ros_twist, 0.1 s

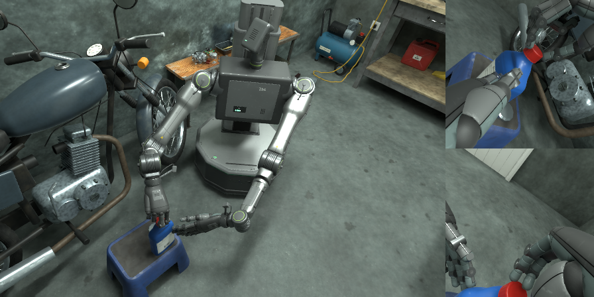R 735 -373 454, 8 -7 -99, 90 42 4, 27, tips 12 31 148, 29 77 149, 7 74 142, -11 49 71, -25 48 64. L 631 -254 383, -76 -60 -25, -65 70 29, 35, tips 66 -124 88, 32 -171 115, 5 -182 122, -21 -172 116, -47 -147 101. Camera 1373 -193 1527, -71 4 -70, -3 100 9

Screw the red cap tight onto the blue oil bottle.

right_twist: {linear: {x: 0.000, y: -0.006, z: 0.005}, angular: {x: 0.05, y: 0.05, z: -0.58}}
right_gripper: {position: 0.011}
right_thumb: {thumb_x: -0.004, thumb_y: 0.012, thumb_z: -0.002}
right_index: {index_x: 0.000, index_y: 0.000, index_z: 0.000}
right_middle: {middle_x: 0.000, middle_y: 0.000, middle_z: 0.000}
right_ring: {ring_x: 0.000, ring_y: 0.000, ring_z: 0.000}
right_little: {little_x: 0.000, little_y: 0.000, little_z: 0.000}
left_twist: {linear: {x: -0.006, y: -0.009, z: -0.007}, angular: {x: 0.00, y: 0.00, z: 0.00}}
left_gripper: {position: 0.035}
left_thumb: {thumb_x: 0.000, thumb_y: 0.000, thumb_z: 0.000}
left_index: {index_x: 0.000, index_y: 0.000, index_z: 0.000}
left_middle: {middle_x: 0.000, middle_y: 0.000, middle_z: 0.000}
left_ring: {ring_x: 0.000, ring_y: 0.000, ring_z: 0.000}
left_little: {little_x: 0.000, little_y: 0.000, little_z: 0.000}
